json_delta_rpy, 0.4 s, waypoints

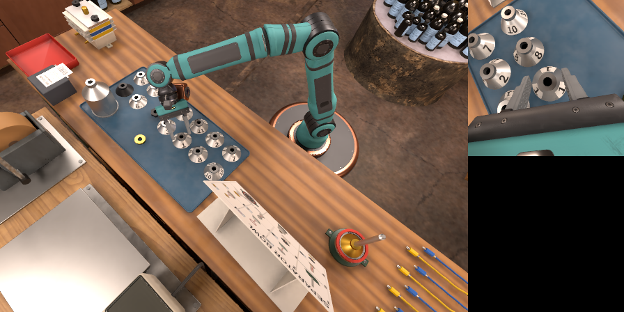R 802 -135 54, 7 64 -77, 99 -11 0, 54. Base. Camera 961 377 874, -31 -35 -88, -84 53 8

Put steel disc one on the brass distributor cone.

{"arm": {"position": {"x": 0.4, "y": 0.4, "z": -9.5}}, "base": {"forward": 0.0, "left": -0.1, "turn_left": 0.0}}
